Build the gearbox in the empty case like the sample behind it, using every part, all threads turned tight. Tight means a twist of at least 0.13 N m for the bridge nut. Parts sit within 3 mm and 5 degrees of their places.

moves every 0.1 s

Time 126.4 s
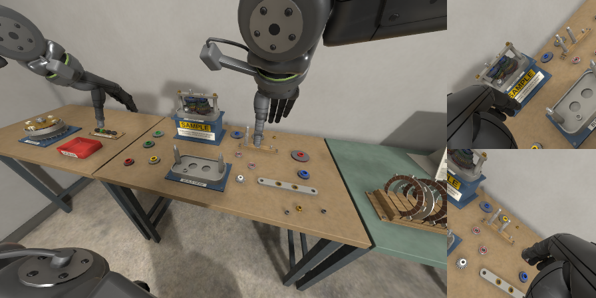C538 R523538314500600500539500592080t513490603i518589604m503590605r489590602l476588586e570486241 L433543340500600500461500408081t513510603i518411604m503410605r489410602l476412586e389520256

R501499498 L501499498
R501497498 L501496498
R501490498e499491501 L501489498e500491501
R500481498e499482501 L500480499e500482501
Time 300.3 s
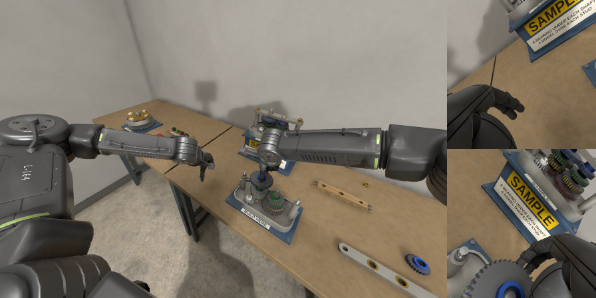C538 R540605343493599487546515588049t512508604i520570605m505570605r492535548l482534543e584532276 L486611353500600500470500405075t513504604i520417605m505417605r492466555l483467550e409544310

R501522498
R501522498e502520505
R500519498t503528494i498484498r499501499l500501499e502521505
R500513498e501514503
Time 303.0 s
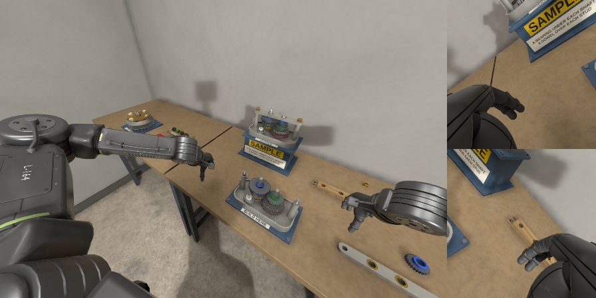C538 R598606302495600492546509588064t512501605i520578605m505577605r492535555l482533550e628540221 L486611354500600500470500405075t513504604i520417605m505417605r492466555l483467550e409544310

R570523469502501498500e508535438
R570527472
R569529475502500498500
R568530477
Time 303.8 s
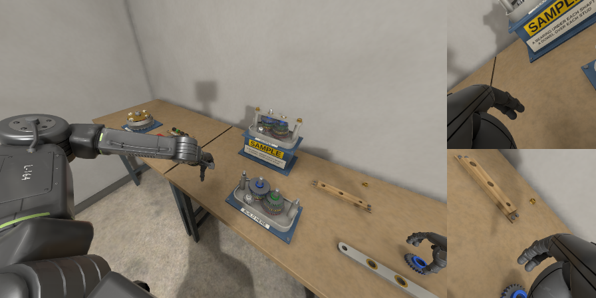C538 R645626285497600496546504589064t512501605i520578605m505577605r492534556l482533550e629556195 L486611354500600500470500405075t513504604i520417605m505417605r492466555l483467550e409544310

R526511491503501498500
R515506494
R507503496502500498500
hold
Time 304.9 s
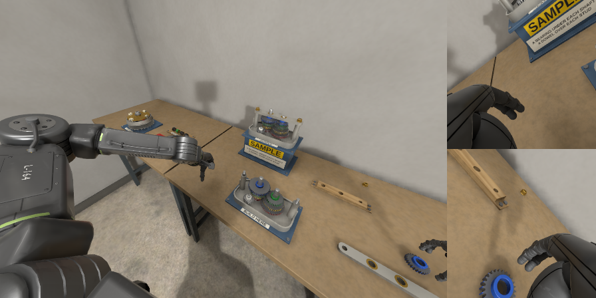C538 R653629282500600500547500589063t512502605i520578605m505577605r492534556l482533550e628557193 L486611354500600500470500405075t513504604i520417605m505417605r492466555l483467550e409544310

hold
hold
hold
hold
R500495501
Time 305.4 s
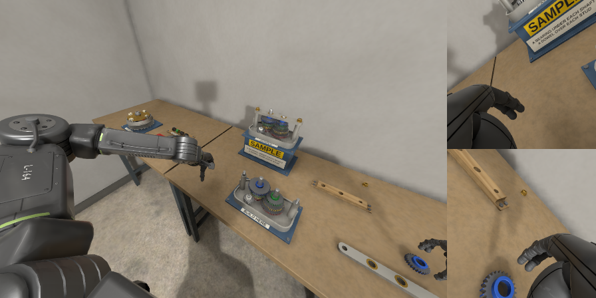C538 R653629283500600500546500589063t512502605i520578605m505577605r492534556l482533550e628557194 L486611354500600500470500405075t513504604i520417605m505417605r492466555l483467550e409544310

R501494502501500500500t501508500i500496500m500496499r500500499l500500499
R502503504t500502500i500498500m500498500r501500500l500501500
R502515505t500507500i500496500m500496500r500500499
R502523504t500498500i500499500m500500501r500500501l500500501
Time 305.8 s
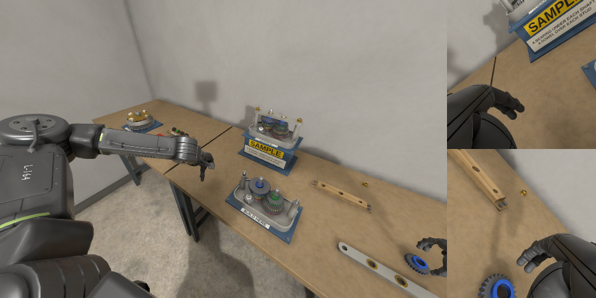C538 R654632284500600500546500589054t513507605i520574605m505574605r492534555l482533550e629556196 L486611354500600500470500405075t513504604i520417605m505417605r492466555l483467550e409544310

R501523502
R500520500i500501500m500501500
R499515500l500500499
R499510499
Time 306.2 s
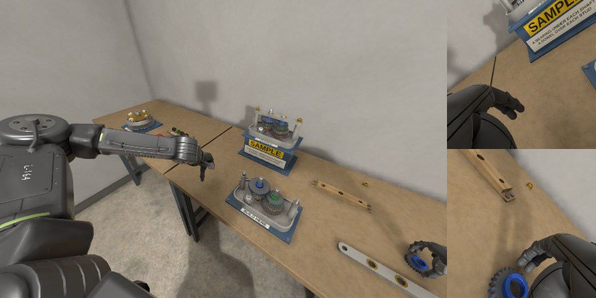C538 R654639285500600500546500589058t513504605i520575605m505574605r492534556l482533550e629558200 L486611354500600500470500405075t513504604i520417605m505417605r492466555l483467550e409544310

R499506499
hold
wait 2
Rt500502500i500497500m500497500
Rt500504500i500495500m500495500
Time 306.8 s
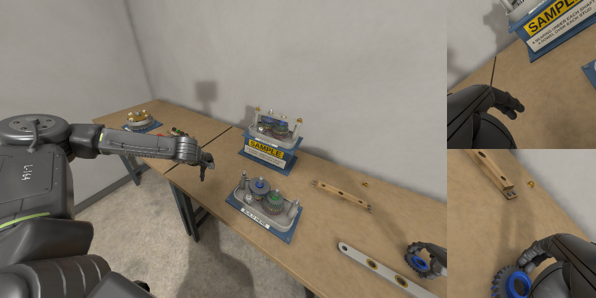C538 R654640285500600500546500589057t513504605i520574605m505574605r492534556l482533550e630558201 L486611354500600500470500405075t513504604i520417605m505417605r492466555l483467550e409544310

Rt500504500i500495500m500495500
Rt500504500i500495500m500495500
Rt500504500i500495500m500495500
Rt500504500i500495500m500495500
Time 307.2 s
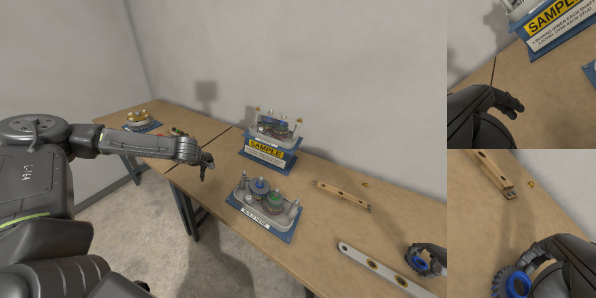C538 R654640285500600500546500589046t513509605i520568605m505568605r492534556l482533550e630558201 L486611354500600500470500405075t513504604i520417605m505417605r492466555l483467550e409544310

Rt500499500i501500500m500499500
Rt500508499i500497500m500497499r500500499
Rt501517498i499493499m500493498r500500497l500500498
Rt501523496i499490498m500490497l501500498
Ri499490498
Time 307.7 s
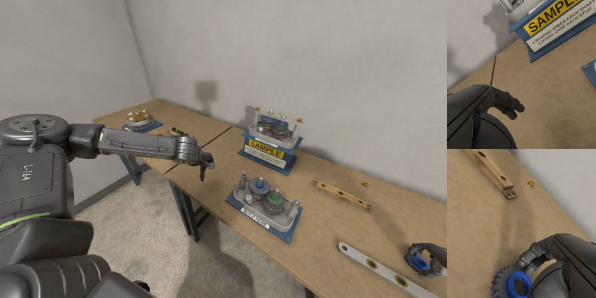C538 R654640285500600500546500589043t513511604i520566605m505566605r492534554l482533548e630558201 L486611354500600500470500405075t513504604i520417605m505417605r492466555l483467550e409544310

R499497500t501522496i499488498m500488497r500500498l501500498
R499494500r500500498
R497487500r500500498l500500498
R493479502
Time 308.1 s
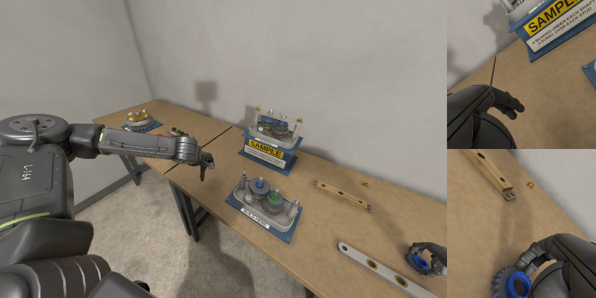C538 R654639285500600500546500589042t513511605i520566605m505565605r492534551l483533546e629558200 L486611354500600500470500405075t513504604i520417605m505417605r492466555l483467550e408544310

R478470508r500500498l500500498
R461464516
R446458523
R439454526t502523496r500501498l500501499
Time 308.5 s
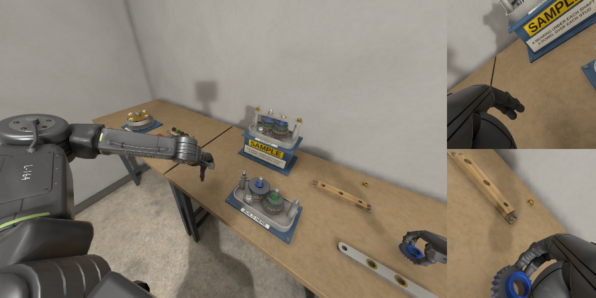C538 R643627290500600500547500588042t512511605i520565605m505565605r492533550l482533545e629556199 L486611354500600500470500405075t513504604i520417605m505417605r492466555l483467550e408544310

R435453528
R434453528
R432457529
R430461530r499501499l500501499e499480549
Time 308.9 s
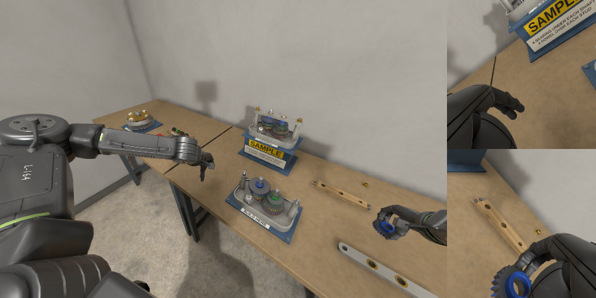C538 R619611300500600500547499588042t513511605i520565605m505565605r492534548l482534544e630552208 L486611354500600500470500405075t513504604i520417605m505417605r492466555l483467550e409544310

R427468531e495480559
R425475531e489480566
R423483532e483481570
R422490532e472474575
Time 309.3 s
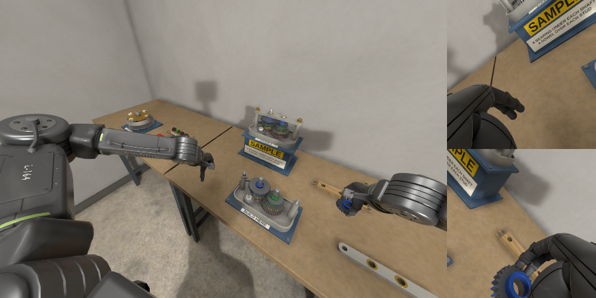C538 R593601312500600500547500588042t513511605i520565605m505565605r491535547l482535543e627545230 L486611354500600500470500405075t513504604i520417605m505417605r492466555l483467550e409544310

R422496533e461468576
R424501532e450464573
R430504529e446468563
R439504525e448476551
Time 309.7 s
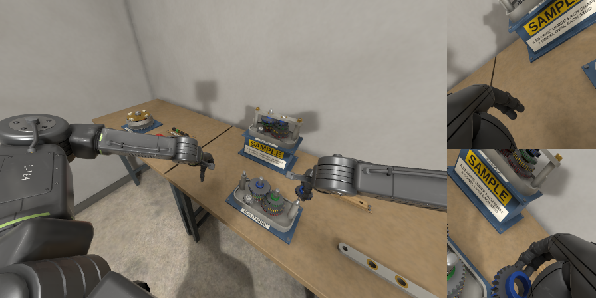C538 R566601324500600500547500588042t513511605i520565605m505565605r491535547l482535543e611533256 L486611354500600500470500405075t513504604i520417605m505417605r492466555l483467550e409544310

R454503519e460488536
R468501513e472497524
R482500507e485501513
R491500503e492502507
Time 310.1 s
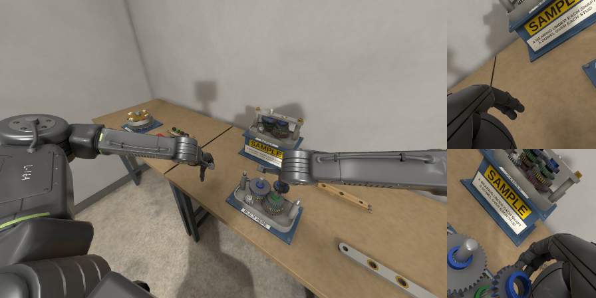C538 R552602330500600500547500588042t513511605i520565605m505565605r491535547l482535543e599530267 L486611354500600500470500405075t513504604i520417605m505417605r492466555l483467550e409544310

R496499500
hold
R500499499
hold
hold
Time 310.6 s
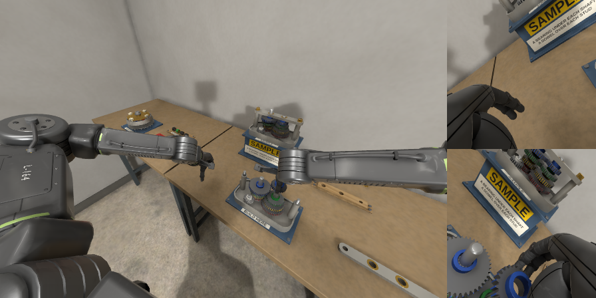C538 R551603330500600500546500589042t513511605i520565605m505565605r491535547l482535543e598530268 L486611354500600500470500405075t513504604i520417605m505417605r492466555l483467550e409544310

hold
hold
R501499498
R502499497
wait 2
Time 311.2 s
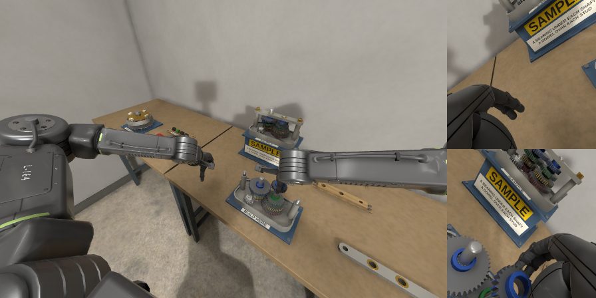C538 R551603330500600500546500589042t513511605i520565605m505565605r491535547l482535543e598530267 L486611354500600500470500405075t513504604i520417605m505417605r492466555l483467550e409544310

hold
hold
R501503499
R501507499
R501509500
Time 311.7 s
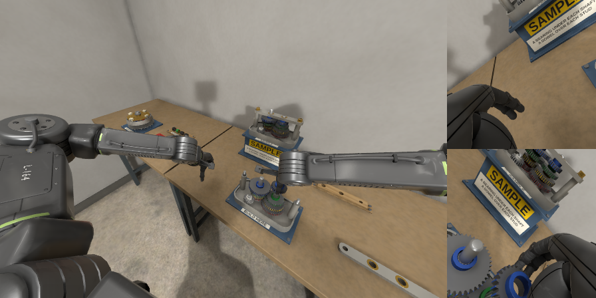C538 R552604330500600500546500589042t513511605i520565605m505565605r491535547l482535543e598531268 L486611354500600500470500405075t513504604i520417605m505417605r492466555l483467550e409544310

R501508499
R501507499
R501506498
R501505498
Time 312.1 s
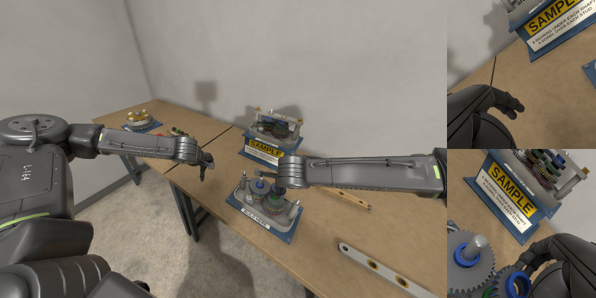C538 R552607330500600500546500589042t513511605i520565605m505565605r491535547l482535543e598533268 L486611354500600500470500405075t513504604i520417605m505417605r492466555l483467550e409544310

R501504498
hold
R500500499
hold
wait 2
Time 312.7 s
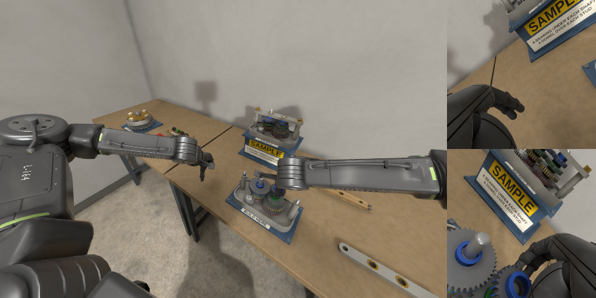C538 R552608330500600500546500589042t513511605i520565605m505565605r491535547l482535543e598534269 L486611354500600500470500405075t513504604i520417605m505417605r492466555l483467550e409544310

R501505498
R501512498
R501517498
R500518498e498510505
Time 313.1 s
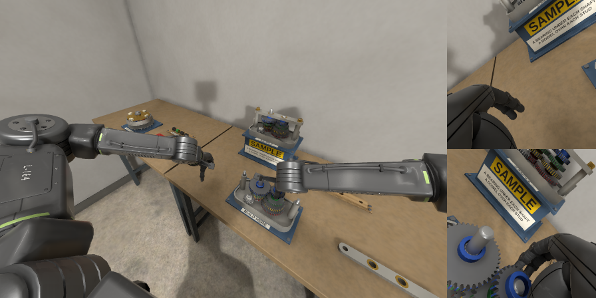C538 R552612330500600500547500589042t513511605i520565605m505565605r491535547l482535543e598536270 L486611354500600500470500405075t513504604i520417605m505417605r492466555l483467550e409544310

R500514499e498507504
R500509499e498504503
hold
hold
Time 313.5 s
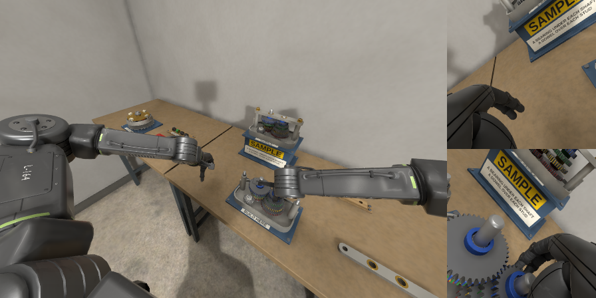C538 R552616330500600500546500589042t513511605i520566605m505565605r491535547l482535543e597538271 L486611354500600500470500405075t513504604i520417605m505417605r492466555l483467550e409544310

hold
R501500498t501512498i499494499m500495499
Rt500501500i500499500m500499500
Rt500499500i500501500m500501500
Rt500499500i500502500m500502500
Rt500498500i500502500m500502500
Rt500498500i500503500m500503500
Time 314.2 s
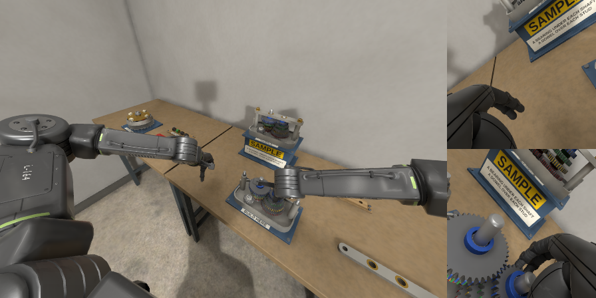C538 R552617330500600500546500589047t513508605i521568605m505568605r491535547l482535543e597538271 L486611354500600500470500405075t513504604i520417605m505417605r492466555l483467550e409544310

Rt500496500i500505500m500505500r500499503l500500502
R500499499t500498500l500499503
Rr500498504l501497504
Rr500500505l500499504
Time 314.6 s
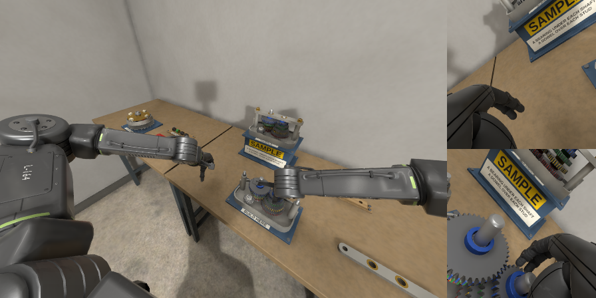C538 R552617330500600500546500589054t513506605i521573605m505573605r491533551l482533546e597538271 L486611354500600500470500405075t513504604i520417605m505417605r492466555l483467550e409544310

R501496499i499500500r500500504
R501489499l500500502
R503483496r500500502
R508481492l501500501
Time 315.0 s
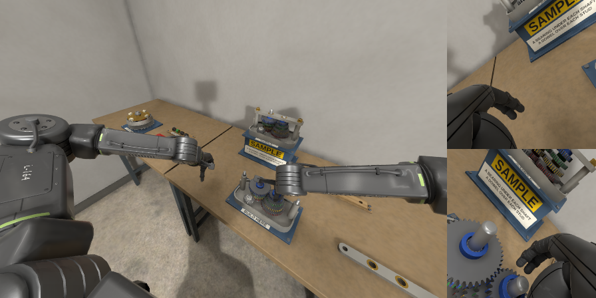C538 R552613330500600500546500589054t513506605i520573605m505573605r491534555l482533549e598537270 L486611354500600500470500405075t513504604i520417605m505417605r492466555l483467550e409544310

R520483484
R536488474e530489469
R550492465e540491456
R558493458e545495444
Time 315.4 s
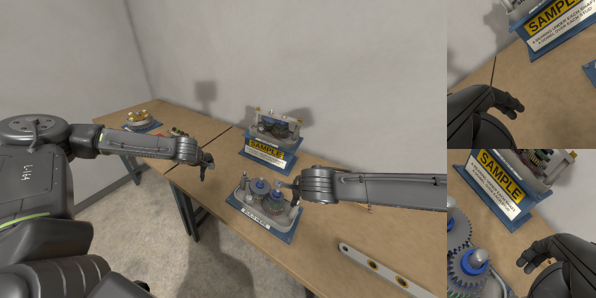C538 R566608321500600501546499589054t513506605i520573605m505573605r491534556l482533550e608533259 L486611354500600500470500405075t513504604i520417605m505417605r492466555l483467550e409544310

R562494454e545500435
R562496452e544511427
R561499450499500500500e540523420
R559503447e534535412
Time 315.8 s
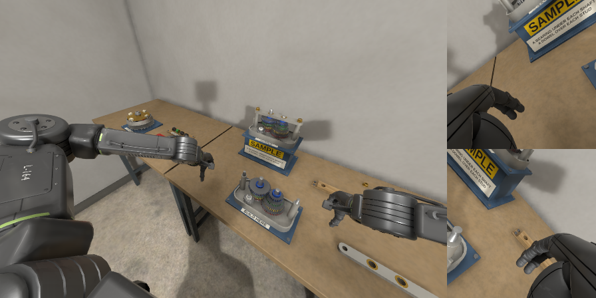C538 R587607304499600501546500589054t513506605i520573605m505573605r491534556l482533550e624536234 L486611354500600500470500405075t513504604i520417605m505417605r492466555l483467550e409544310

R557507445e524544407
R554511443e512546404
R551515441e498543405
R548519439
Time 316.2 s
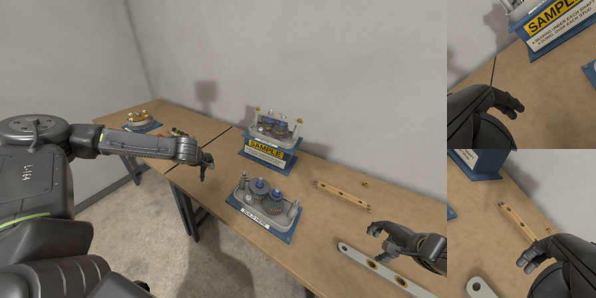C538 R607611284499600501546500589054t513506605i520573605m505573605r491534556l482533550e629552200 L486611354500600500470500405075t513504604i520417605m505417605r492466555l483467550e409544310

R545522439
R542524438
R540525438
R540525438
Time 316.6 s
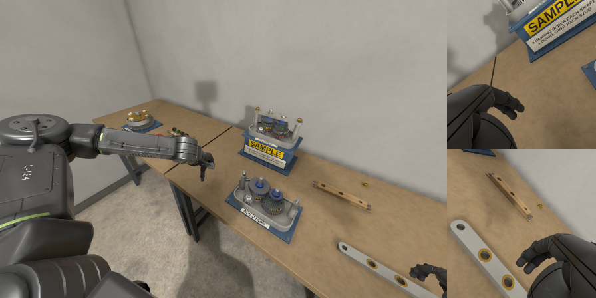C538 R622620262499600501546500589054t513506605i520573605m505573605r491534556l482533550e618563170 L486611354500600500470500405075t513504604i520417605m505417605r492466555l483467550e409544311

R537523443
R532521450
R525516460e477498476
R518511471e484500485
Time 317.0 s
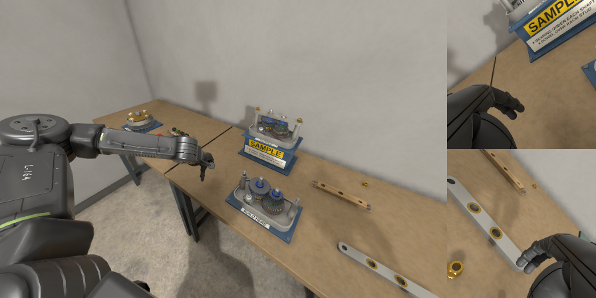C538 R634627245500600500546500589054t513506605i520573605m505573605r491534556l482533550e606564155 L486611354500600500470500405075t513504604i520417605m505417605r492466555l483467550e409544311

R512507482
R506504489
R503502494
hold
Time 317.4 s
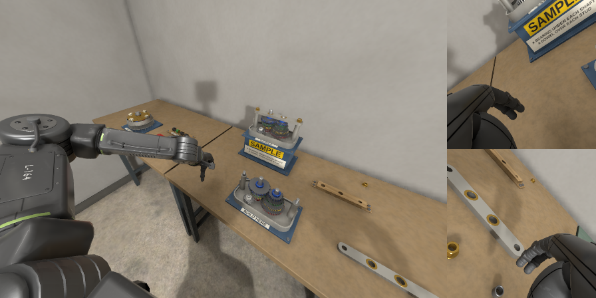C538 R636629242500600500546500589054t513506605i520573605m505573605r491534556l482533550e604564153 L486611354500600500470500405075t513504604i520417605m505417605r492466555l483467550e409544311

hold
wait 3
R498499500
hold
R498499500
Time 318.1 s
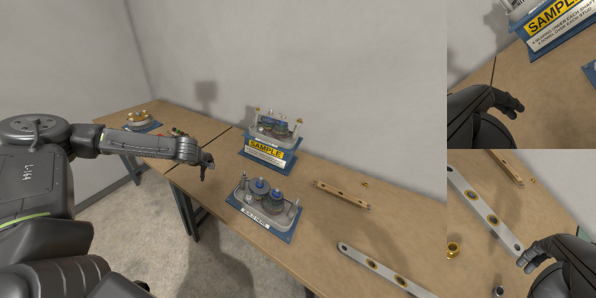C538 R636629242500600500546500589054t513506605i520573605m505573605r491534556l482533550e604564153 L486611354500600500470500405075t513504604i520417605m505417605r492466555l483467550e409544311

hold
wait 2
Rt500506500i500494500m500494500
Rt500511500i500488500m500489500
Rt500508500i500492500m500492500
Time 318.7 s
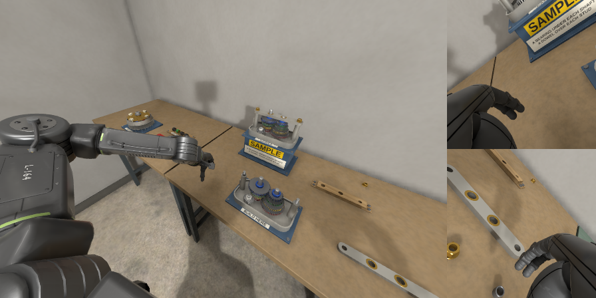C538 R636629242500600500546500589040t513512605i520565605m505565605r491534556l482533550e604564153 L486611354500600500470500405075t513504604i520417605m505417605r492466555l483467550e409544311

Rt500506500i500498500m500498500r500500499
Rt499500500i500499500m500498500r501500500
Rt500503500i500497500m500497500r501500500
Rt500506499m500496499r500500499
Rt500502500i500499500m500498500r499500500
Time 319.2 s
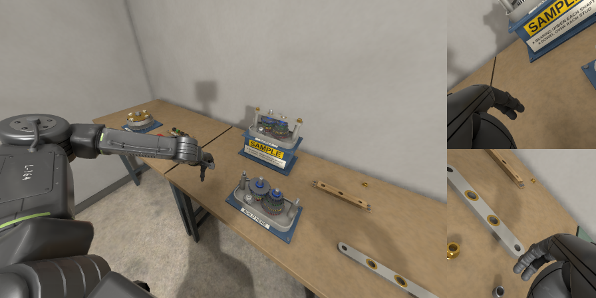C538 R636629242500600500546500589032t513517604i520561605m505561605r492534555l482533550e604564153 L486611354500600500470500405075t513504604i520417605m505417605r492466555l483467550e409544311

Rt500505499i500498500m500497500
Rt501512498i500494499m500494499r500500498l500500499
R500498500t500499500i500499500m500501500r500500501l500500501
R501495502r500500501
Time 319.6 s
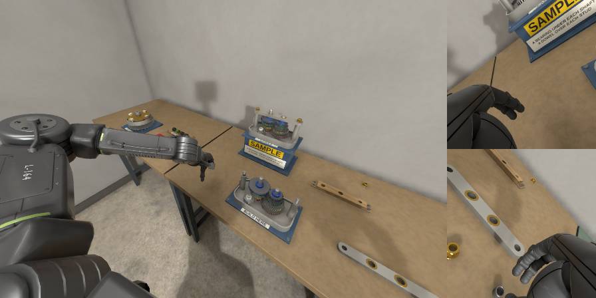C538 R636629242500600500546500589020t513525603i520557605m505557604r492534554l482533549e604564153 L486611354500600500470500405075t513504604i520417605m505417605r492466555l483467550e409544311

R501499503i500503501m500503501
R502510504
R502521504
R502524503
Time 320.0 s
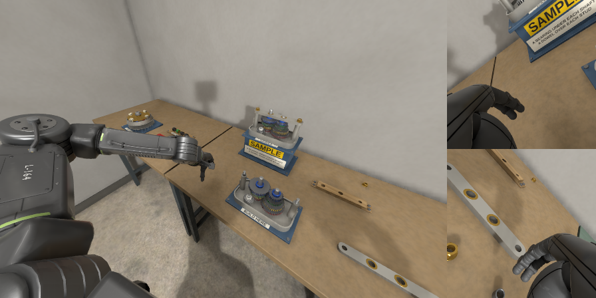C538 R637632243500600500546500589030t513518604i520560606m505560605r491534556l482533550e606564155 L486611354500600500470500405075t513504604i520417605m505417605r492466555l483467550e409544311

R501522501
R500518500
R499513500
R499508500e501506502
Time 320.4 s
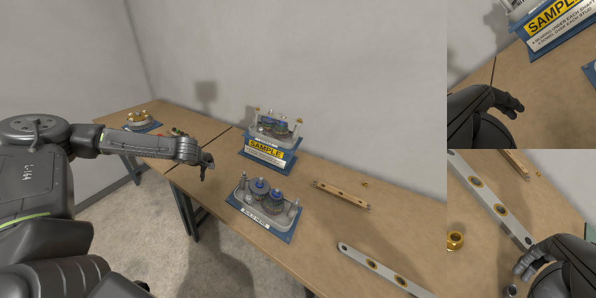C538 R637639244500600500546500589030t513518604i520560606m505560605r491534556l482533550e608565157 L486611354500600500470500405075t513504604i520417605m505417605r492466555l483467550e409544311

R499505499e500505501
R499502499
hold
hold
Rt500505500i500494500m500495500
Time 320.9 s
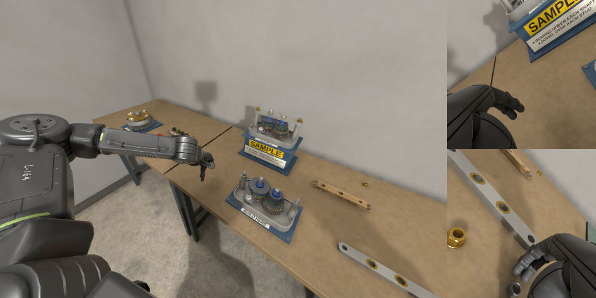C538 R637640244500600500546500589030t513518604i520560606m505560605r491534556l482533550e608566157 L486611354500600500470500405075t513504604i520417605m505417605r492466555l483467550e409544311

hold
Rt500505500i500494500m500495500
Rt500504500i500493500m500495500
Rt500504500i500493500m500495500
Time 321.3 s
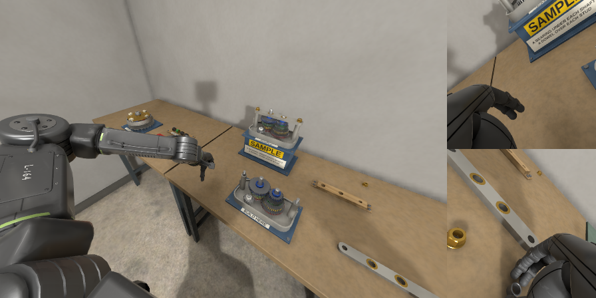C538 R637640244500600500546500589016t513524604i520553606m505553605r491534556l482533550e608566157 L486611354500600500470500405075t513504604i520417605m505417605r492466555l483467550e409544311

Ri500493499m500495500
Rt500504500i500493499m500495500
Rt500504500i500494500m500495500
Rt500499500i500499500m500495500
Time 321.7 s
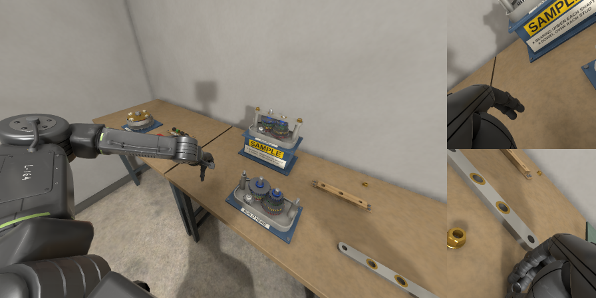C538 R637640244500600500546500589009t513526605i520546606m505548606r491534556l482533550e608566157 L486611354500600500470500405075t513504604i520417605m505417605r492466555l483467550e409544311

Rt500503499i499499499m500499499
Rt501508498i499497498m500498498r500500498l500500498
Rt501512497i499496498m500498498
R500499499t501510497m500497498r500500497l501500498
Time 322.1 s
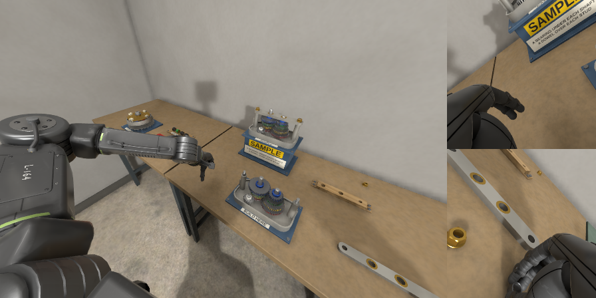C538 R637640244500600500546500589007t513527604i520546605m505548605r492534554l482533549e608566157 L486611354500600500470500405075t513504604i520417605m505417605r492466555l483467550e409544311

R500497499m500495498l501500498
R499492500i499495498r500500498
R498486501t500508498r500500498l500500498
R491482507
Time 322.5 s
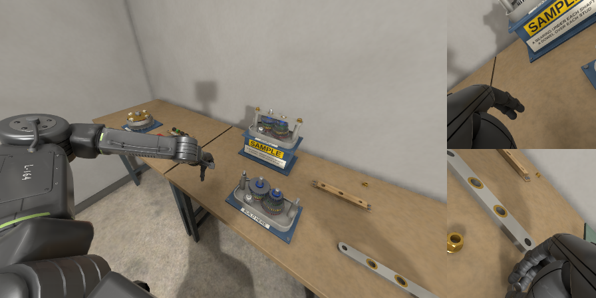C538 R637637244500600500546500589007t513527604i520546605m505548605r492533552l482533547e608565157 L486611354500600500470500405075t513504604i520417605m505417605r492466555l483467550e409544311

R481479519i499495499r500500498l500500498
R468477532
R458474543m500496498r500500498l500501498e525494528
R452473550e534488542
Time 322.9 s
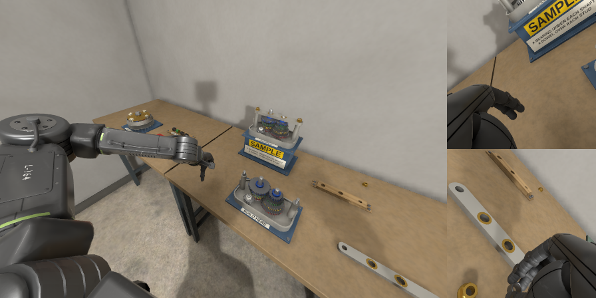C538 R625629257500600500546500589007t513527604i520546606m505548605r492533550l482534545e612565162 L486611354500600500470500405075t513504604i520417605m505417605r492466555l483467550e409544311

R449472553e539483555
R448472553i499496498r500501499l500501499
R448472553
R448472552
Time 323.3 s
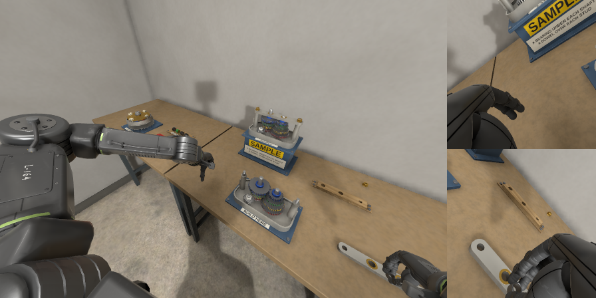C538 R607619276500600500546500589007t513527604i520546605m506548605r492534548l482535544e625559184 L486611354500600500470500405075t513504604i520417605m505417605r492466555l483467550e409544311

R448472552e519472589
R448472553t501509497r500501499l500500499e508468594
R449472553e496465594
R448472553e486468589
